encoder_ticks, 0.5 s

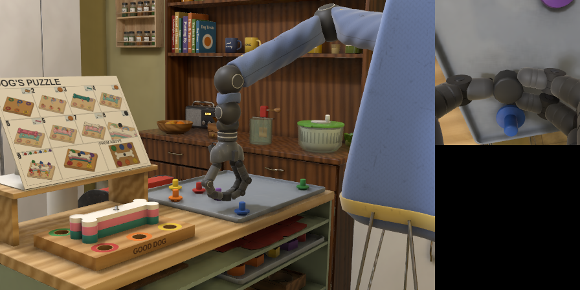R joints 105 38 -123 114 -64 1 -88, 686 -207 921, 1 0 -100, -33 -94 0, 23, tips 0 -25 158, 15 20 160, -15 20 160. Torso joints 766. Base. Camera -244 1116 1338, 58 -80 -15, -81 -59 1
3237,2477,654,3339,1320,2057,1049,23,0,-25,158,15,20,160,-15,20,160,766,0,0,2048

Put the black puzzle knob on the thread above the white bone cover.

3251,2338,685,3301,1316,2106,887,8,0,-18,155,15,13,157,-15,13,157,767,0,0,2047
